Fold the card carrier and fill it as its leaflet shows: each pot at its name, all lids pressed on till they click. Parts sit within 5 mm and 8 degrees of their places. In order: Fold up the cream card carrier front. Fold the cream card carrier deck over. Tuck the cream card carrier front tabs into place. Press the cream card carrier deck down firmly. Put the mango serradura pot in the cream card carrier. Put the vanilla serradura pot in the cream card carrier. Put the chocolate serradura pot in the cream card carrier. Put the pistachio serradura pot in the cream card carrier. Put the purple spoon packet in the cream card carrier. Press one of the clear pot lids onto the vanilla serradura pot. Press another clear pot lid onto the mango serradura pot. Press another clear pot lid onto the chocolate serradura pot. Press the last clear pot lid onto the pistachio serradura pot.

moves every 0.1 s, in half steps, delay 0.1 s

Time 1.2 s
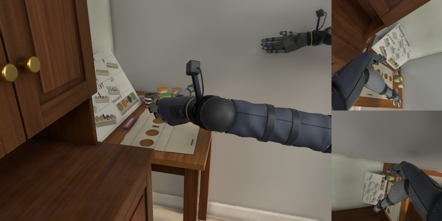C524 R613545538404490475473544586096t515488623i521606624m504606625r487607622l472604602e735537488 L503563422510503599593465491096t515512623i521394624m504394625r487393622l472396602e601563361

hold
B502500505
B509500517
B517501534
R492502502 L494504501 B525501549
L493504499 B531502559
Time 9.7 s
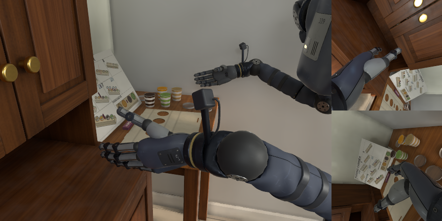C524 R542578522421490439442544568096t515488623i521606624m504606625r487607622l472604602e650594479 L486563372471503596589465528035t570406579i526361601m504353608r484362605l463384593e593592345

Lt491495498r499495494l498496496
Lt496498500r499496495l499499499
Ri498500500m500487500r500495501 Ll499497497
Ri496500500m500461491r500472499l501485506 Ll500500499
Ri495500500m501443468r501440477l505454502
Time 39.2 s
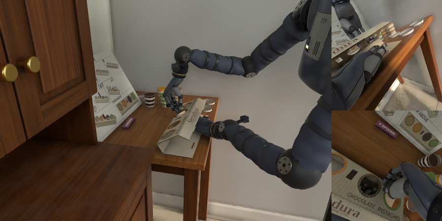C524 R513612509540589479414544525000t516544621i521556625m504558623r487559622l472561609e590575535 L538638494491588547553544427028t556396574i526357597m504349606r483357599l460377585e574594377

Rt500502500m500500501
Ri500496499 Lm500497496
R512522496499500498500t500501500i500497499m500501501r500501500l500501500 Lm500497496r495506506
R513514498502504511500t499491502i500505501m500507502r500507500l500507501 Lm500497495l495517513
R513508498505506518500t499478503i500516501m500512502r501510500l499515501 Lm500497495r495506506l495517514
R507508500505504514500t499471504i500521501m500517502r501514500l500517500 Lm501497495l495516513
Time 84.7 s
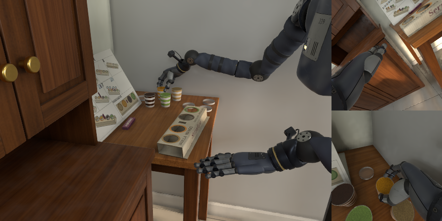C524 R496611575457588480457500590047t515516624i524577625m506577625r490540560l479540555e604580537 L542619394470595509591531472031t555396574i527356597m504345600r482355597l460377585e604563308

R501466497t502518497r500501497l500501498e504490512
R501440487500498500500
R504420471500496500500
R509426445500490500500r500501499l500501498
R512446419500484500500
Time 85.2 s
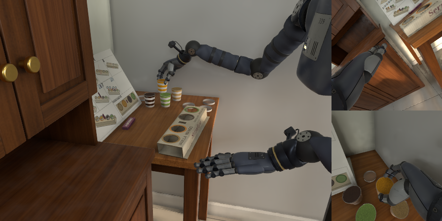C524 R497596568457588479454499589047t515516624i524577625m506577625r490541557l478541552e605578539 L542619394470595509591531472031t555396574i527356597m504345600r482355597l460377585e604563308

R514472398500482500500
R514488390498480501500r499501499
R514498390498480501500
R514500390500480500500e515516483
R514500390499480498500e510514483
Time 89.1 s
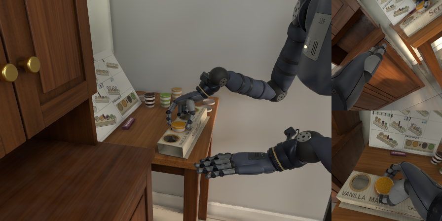C524 R511611470476588458412500548055t516511624i524582625m506581625r490541556l478542551e613595512 L542619394470595509591531472031t555396574i527356597m504345600r482355597l460377585e605563308

Rr500499507l501498506
Rr500500505l501499503
Rr500500504l500500503
Rr500500502l500500502
R500496500r500500502
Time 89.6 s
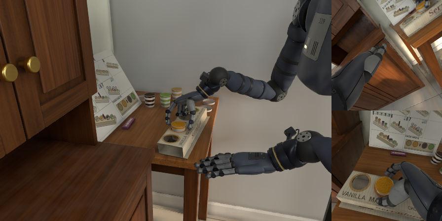C524 R511611470476588458412499548068t515505624i523588625m506588625r490540564l478540557e613595512 L542619394470595509591531472031t555396574i527356597m504345600r482355597l460377585e605563308

R498480501e488496508
R500462507l501500501
R500454532502504499500
R500454560502510499500
R504470583501518497500
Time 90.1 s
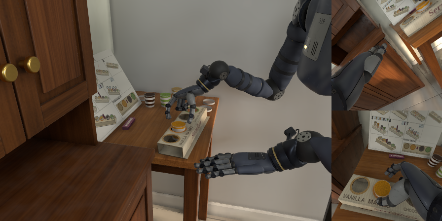C524 R510603475476588459414499550068t515505624i523588625m506588625r490540566l479540559e611593516 L542619394470595509591531472031t555396574i527356597m504345600r482355597l460377585e605563308

R505488596502526496500
R504496601504528495500
R503498603502526496500e517486535
R503500603502524496500
R503502603503524498500
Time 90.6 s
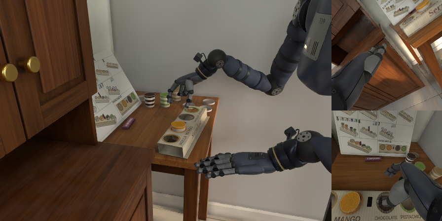C524 R512600502470589467427501569068t515505624i523588625m506588625r490540566l479540559e615590525 L542619394470595509591531472031t555396574i527356597m504345600r482355597l460377585e605563308

R504500601503524498500
R504500601503524498500
R503500603504524495500
R502500601504524495500e500484529
R503498603503524498500
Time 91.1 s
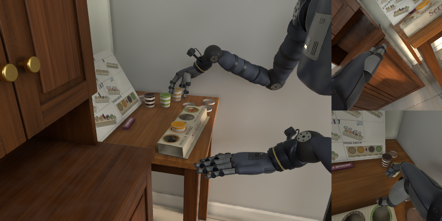C524 R513600530467591476444502583068t515505624i523588625m506588625r490540566l479540559e617586531 L542619394470595509591531472031t555396574i527356597m504345600r482355597l460377585e605563308

R504500601503524498500
R504500601503524498500
R502500601502524496500
R501498597502522496500
R501498587503520498500e488482521
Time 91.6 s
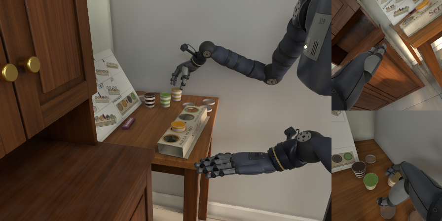C524 R514600558465592485464501593068t515505624i523588625m506588625r490540566l479540559e616582537 L542619394470595509591531472031t555396574i527356597m504345600r482355597l460377585e605563308

R503500568503518498500
R502498549503512498500
R501500526502506499500
hold
hold
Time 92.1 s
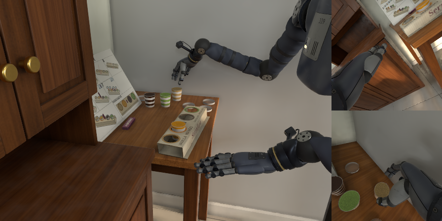C524 R514600572465593490474500597068t515505624i523588625m506588625r490540566l479540559e614580539 L542619394470595509591531472031t555396574i527356597m504345600r482355597l460377585e605563308

hold
R499512498
R499526498
R499538498
R497540499
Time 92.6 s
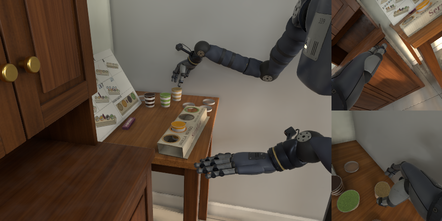C524 R514605572465593491474500597068t515505624i523588625m506588625r490540566l479540559e614581538 L542619394470595509591531472031t555396574i527356597m504345600r482355597l460377585e605563308

R499538498
R500532500
R500518500
hold
hold
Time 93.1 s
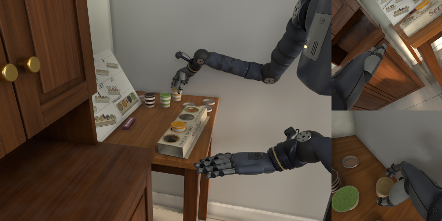C524 R514611572465593491474500597068t515505624i523588625m506588625r490540566l479540559e615583536 L542619394470595509591531472031t555396574i527356597m504345600r482355597l460377585e605563308

hold
Rt500505500i500495500m500495500
hold
Rt500505500i500495500m500495500
Rt500504500i500495500m500495500
Rt500504500i500495500m500495500
Rt500504500i500495500m500495500
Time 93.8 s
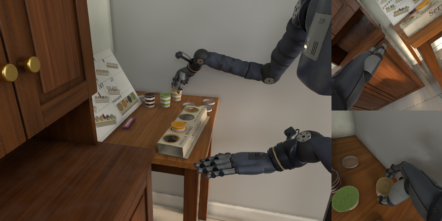C524 R514611572465593491474500597055t515511624i523581625m506581625r490540566l479540559e615583536 L542619394470595509591531472031t555396574i527356597m504345600r482355597l460377585e605563308

Rt500504500i500495500m500495500
Rt500504500i500495500m500495500
Rt500499500i501500500m500499500
Rt500507499i500498500m500498499r500500499
Rt501514498i500495499m500495498r500500497l500500498
Rt501519498i499492499m500492498
Rt501517498r500500497l501500497
Rt501518498i499490499m500490498r500500497
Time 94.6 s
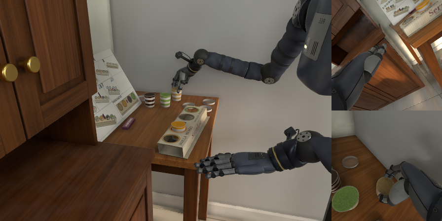C524 R514611572465593491474500597047t515515624i524576625m507577625r490540563l479540557e615583536 L542619394470595509591531472031t555396574i527356597m504345600r482355597l460377585e605563308

Rl501501498
Rr500500497l500500498
R500488500t501518497l500500498
R500468500r500501497l500500498
R501442497
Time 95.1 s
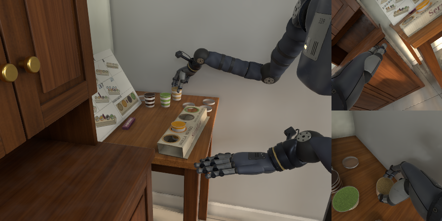C524 R514608572465593491475500597046t515515625i524575626m507576625r490540559l479540554e615582536 L542619394470595509591531472031t555396574i527356597m504345600r482355597l460377585e605563308

R499420491r500501498l500501498e486482522
R497422468500494500500e485484517
R494446431500486500500r500501498e489496502
R492474404500480500500
R491490395500478500500
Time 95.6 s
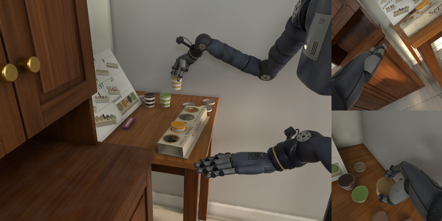C524 R512593558466593488466500594046t515515625i524575626m507576625r490542557l478541552e612581538 L542619394470595509591531472031t555396574i527356597m504345600r482355597l460377585e605563308

R492496394500478500500m499491498r499501499l500501499
R492500394499478498500
R491500395499478498500e485512479
R491500395500480500500e482512478
R491498395500480500500e479514473
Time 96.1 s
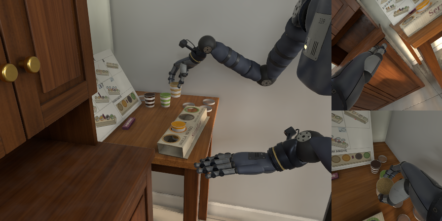C524 R510592529469593482448499586046t515515625i524575626m506576625r490542556l478542551e609585531 L542619394470595509591531472031t555396574i527356597m504345600r482355597l460377585e604563308

R489498393498478501500e476514468
R489498393498478501500e475512467
R491500395500478500500e473510465
R491500395500478500500e471510462
R492500394499480498500e470510460
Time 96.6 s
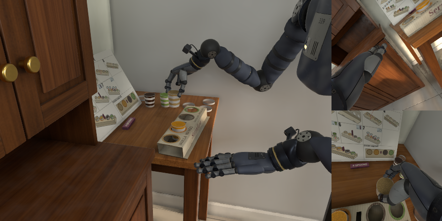C524 R507592500473593476432499574046t515515625i524575626m506576625r490542556l478542551e601588522 L542619394470595509591531472031t555396574i527356597m504345600r482355597l460377585e605563308

R492498394499480498500
R491500395500478500500
R491500395498478501500
R491498395498478501500
R491500395500478500500e459492472
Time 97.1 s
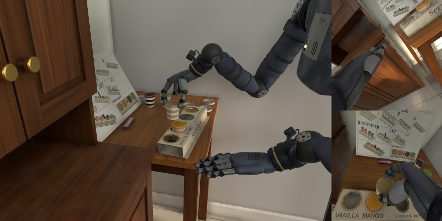C524 R504592471479593471419500559046t515515625i524575626m506576625r490542556l478542551e592590509 L542619394470595509591531472031t555396574i527356597m504345600r482355597l460377585e605563308

R491506399500476500500e455482492
R493516420500482500500e463482503
R496526445497490499500e480490502
R500524471e496498498
R500512490
